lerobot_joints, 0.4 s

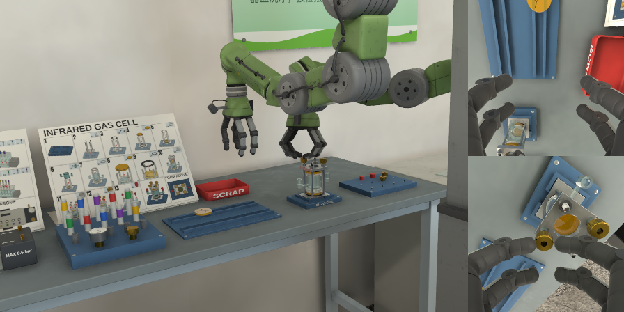R joints -28 7 52 46 138 133 -52, 494 62 132, -8 11 -99, -84 -54 1, 17, tips 18 -17 130, 18 17 131, -18 16 130, -18 -16 130. L joints 4 5 60 47 123 144 -62, 562 232 179, 0 0 -100, 100 -1 0, 74, tips 19 45 146, 18 -45 147, -18 -45 146, -18 45 146. Torso joints 826. Base. Camera -702 881 467, 87 -44 -21, -46 -89 -5
{"right_j1.pos": -28.3, "right_j2.pos": 7.3, "right_j3.pos": 51.7, "right_j4.pos": 45.8, "right_j5.pos": 138.5, "right_j6.pos": 133.5, "right_j7.pos": -52.0, "right_grip.pos": 14, "right_thumb_x.pos": 18.3, "right_thumb_y.pos": -16.6, "right_thumb_z.pos": 130.2, "right_index_x.pos": 18.4, "right_index_y.pos": 16.5, "right_index_z.pos": 130.6, "right_middle_x.pos": -18.4, "right_middle_y.pos": 16.4, "right_middle_z.pos": 130.3, "right_ring_x.pos": -18.4, "right_ring_y.pos": -15.8, "right_ring_z.pos": 130.3, "left_j1.pos": 4.1, "left_j2.pos": 4.8, "left_j3.pos": 59.6, "left_j4.pos": 47.1, "left_j5.pos": 122.7, "left_j6.pos": 144.4, "left_j7.pos": -61.7, "left_grip.pos": 59, "left_thumb_x.pos": 18.9, "left_thumb_y.pos": 45.0, "left_thumb_z.pos": 146.3, "left_index_x.pos": 18.4, "left_index_y.pos": -44.8, "left_index_z.pos": 146.5, "left_middle_x.pos": -18.4, "left_middle_y.pos": -44.9, "left_middle_z.pos": 146.5, "left_ring_x.pos": -18.4, "left_ring_y.pos": 45.1, "left_ring_z.pos": 146.1, "t1.pos": 825.7, "forward.pos": 0.0, "left.pos": 0.0, "turn_left.pos": 0.0}

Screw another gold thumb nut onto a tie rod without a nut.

{"right_j1.pos": -29.3, "right_j2.pos": 8.2, "right_j3.pos": 60.5, "right_j4.pos": 31.0, "right_j5.pos": 133.8, "right_j6.pos": 134.7, "right_j7.pos": -106.2, "right_grip.pos": 14, "right_thumb_x.pos": 17.9, "right_thumb_y.pos": -16.9, "right_thumb_z.pos": 130.7, "right_index_x.pos": 18.4, "right_index_y.pos": 16.7, "right_index_z.pos": 130.3, "right_middle_x.pos": -18.4, "right_middle_y.pos": 16.1, "right_middle_z.pos": 130.2, "right_ring_x.pos": -18.4, "right_ring_y.pos": -15.1, "right_ring_z.pos": 130.3, "left_j1.pos": 4.1, "left_j2.pos": 4.8, "left_j3.pos": 59.6, "left_j4.pos": 47.1, "left_j5.pos": 122.7, "left_j6.pos": 144.4, "left_j7.pos": -61.7, "left_grip.pos": 59, "left_thumb_x.pos": 18.9, "left_thumb_y.pos": 45.1, "left_thumb_z.pos": 146.3, "left_index_x.pos": 18.4, "left_index_y.pos": -45.2, "left_index_z.pos": 146.5, "left_middle_x.pos": -18.4, "left_middle_y.pos": -45.3, "left_middle_z.pos": 146.5, "left_ring_x.pos": -18.4, "left_ring_y.pos": 45.7, "left_ring_z.pos": 146.1, "t1.pos": 825.7, "forward.pos": -0.2, "left.pos": 0.0, "turn_left.pos": 0.0}
